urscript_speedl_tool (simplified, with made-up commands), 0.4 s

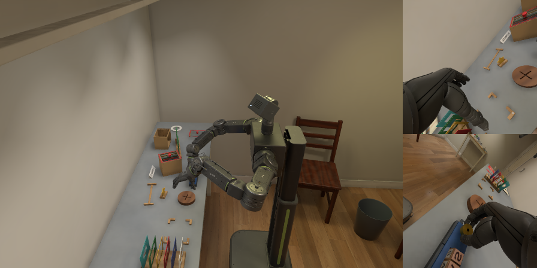R -75 1174 1422, -3 100 0, -9 0 -100, 20, tips 12 23 105, 20 55 105, 6 56 106, -8 36 47, -18 35 43. L -101 951 1097, 0 100 0, 96 0 -29, 81, tips 13 10 103, 18 -89 104, 3 -90 105, -11 -90 102, -24 -88 86. Base. Camera 2079, -1 50 86, 100 2 0

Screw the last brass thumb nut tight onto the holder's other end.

right: speedl(in_tool([0.000, 0.001, 0.006, 0.03, 0.00, 0.90]), a=5)
right: rq_move(239)
right: set_thumb([-0.002, -0.004, 0.000])
right: set_index([-0.001, 0.003, 0.000])
right: set_middle([0.000, 0.000, 0.000])
right: set_ring([0.000, 0.000, 0.000])
right: set_little([0.000, 0.000, 0.000])
left: speedl(in_tool([0.000, 0.000, 0.000, 0.00, 0.00, 0.00]), a=5)
left: rq_move(0)
left: set_thumb([0.000, 0.000, 0.000])
left: set_index([0.000, 0.000, 0.000])
left: set_middle([0.000, 0.000, 0.000])
left: set_ring([0.000, 0.000, 0.000])
left: set_little([0.000, 0.000, 0.000])
set_base([0.000, 0.000, 0.000])
